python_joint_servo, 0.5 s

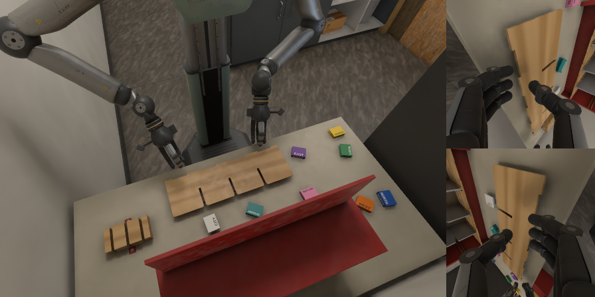R joints 53 74 -123 122 27 -33 -110, 414 -280 95, 66 22 -72, -70 -15 -70, 24, tips 0 -22 144, 23 20 147, 0 20 147, -23 20 147. L joints 2 35 -66 114 29 -50 -154, 411 56 59, 64 -24 -73, 69 -24 68, 23, tips 0 22 145, 23 -20 146, 0 -20 146, -23 -20 146. Torso joints 932. Base. Camera 873 -249 858, -51 16 -85, 34 94 -2
right.servo_j([0.933, 1.284, -2.142, 2.126, 0.468, -0.572, -1.914])
right.gripper.move(0.024)
right.move_thumb(0.000, -0.022, 0.144)
right.move_index(0.023, 0.020, 0.147)
right.move_middle(0.000, 0.020, 0.147)
right.move_ring(-0.023, 0.020, 0.147)
left.servo_j([0.027, 0.617, -1.153, 1.995, 0.505, -0.878, -2.682])
left.gripper.move(0.023)
left.move_thumb(0.000, 0.022, 0.145)
left.move_index(0.023, -0.020, 0.146)
left.move_middle(0.000, -0.020, 0.146)
left.move_ring(-0.023, -0.020, 0.146)
torso.move(0.932)
base.move(0.000, 0.000, 0.000)

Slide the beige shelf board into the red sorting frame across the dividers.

right.servo_j([0.814, 1.221, -2.104, 2.026, 0.511, -0.528, -2.017])
right.move_index(0.023, 0.021, 0.147)
right.move_middle(0.000, 0.021, 0.146)
right.move_ring(-0.023, 0.021, 0.147)
left.servo_j([0.026, 0.617, -1.153, 1.995, 0.506, -0.879, -2.683])
left.gripper.move(0.024)
left.move_thumb(0.000, 0.021, 0.145)
